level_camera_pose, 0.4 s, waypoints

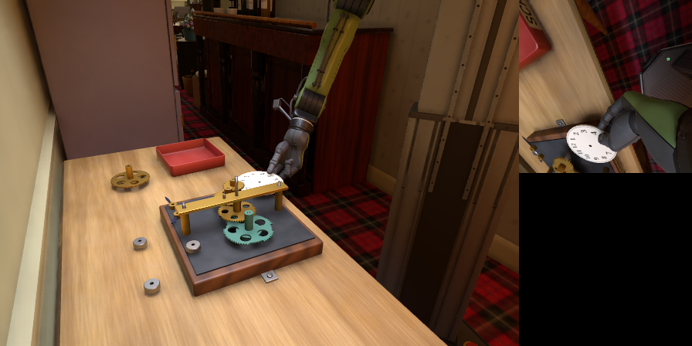R 32 380 767, -51 17 -85, 6 98 16, 2, tips 15 39 124, 24 56 125, 6 56 125, -10 43 55. Base. Camera 430, 0 44 90, 100 -1 0
R508595442449517415506598516002t500500500i500500500m500500500r500500500 B500500500

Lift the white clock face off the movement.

R508595442450517415506598516015t500493500i499505500m500507500r500498506
